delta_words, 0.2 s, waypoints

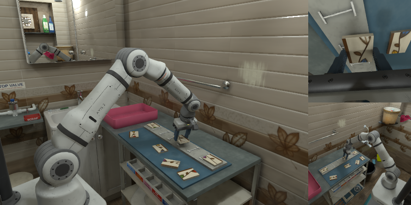R 138 488 1006, -14 94 31, -91 0 -41, 55. Camera 560, 0 28 96, 100 1 0

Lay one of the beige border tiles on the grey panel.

R right 31 down 13 near 17 ccw 7 close 10
